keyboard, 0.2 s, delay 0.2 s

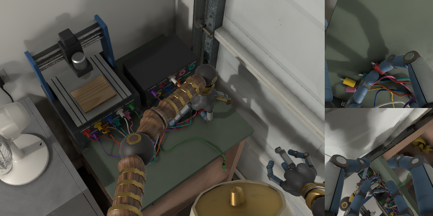R 413 1404 579, -24 50 83, -87 27 -41, 61, tips 0 -40 179, 41 0 179, 0 41 179, -40 0 179. L 123 1475 831, -1 100 1, 43 1 -90, 8, tips 0 14 163, 134 0 167, 1 -13 159, -140 -1 163. Base. Camera 2301, -3 87 50, 100 3 0

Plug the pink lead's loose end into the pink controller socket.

L> d4 s11 x8 thumb 0 -2 -1 index -3 0 2 middle 0 2 -2 ring 2 0 2
